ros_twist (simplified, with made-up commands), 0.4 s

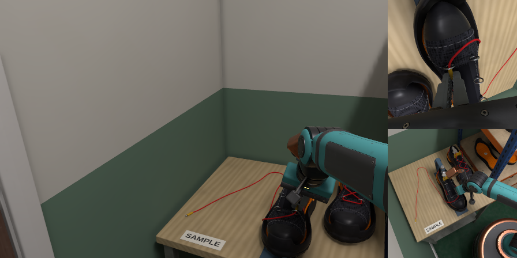R 492 342 104, 30 31 -90, -22 94 25, 5. Camera -238 77 615, 73 58 -36, 61 -79 -7

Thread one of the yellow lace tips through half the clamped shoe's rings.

twist: {linear: {x: 0.061, y: 0.032, z: 0.087}, angular: {x: -0.49, y: 0.15, z: -0.01}}
gripper: {position: 0.000}
